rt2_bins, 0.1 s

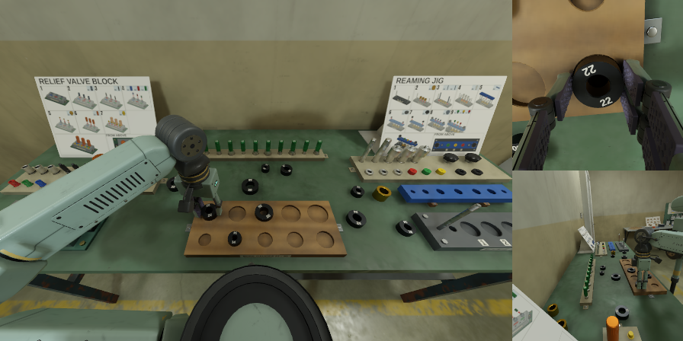R 497 137 46, 0 0 -100, 11 99 0, 46. Base. Head 0 46. Camera 237 0 476, 69 0 -72, 0 -100 0

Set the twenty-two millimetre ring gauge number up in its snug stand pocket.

0 128 128 126 128 128 141 176 128 128 128 128 128
